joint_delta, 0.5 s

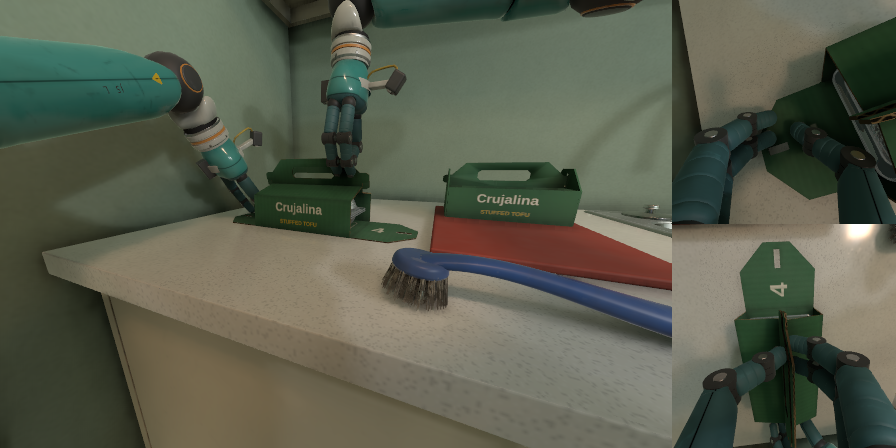R joints 115 78 -80 99 -70 91 102, 494 -256 100, -3 5 -100, -58 82 6, 0, tips 0 -5 142, 12 10 145, -12 10 143. L joints 94 6 -25 48 -133 74 -127, 669 -146 22, 33 -48 -81, -94 -23 -24, 13, tips 0 15 145, 12 -15 146, -12 -15 146. Torso joints 427. Base. Head -31 14. Camera 181 -48 102, 83 -50 -25, -52 -86 0

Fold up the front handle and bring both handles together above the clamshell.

R487497501479515496479501t500519489i500486495m500480490 L498496496486497495495514t500513504i500500500m500500500 T499 B500500500 E501500
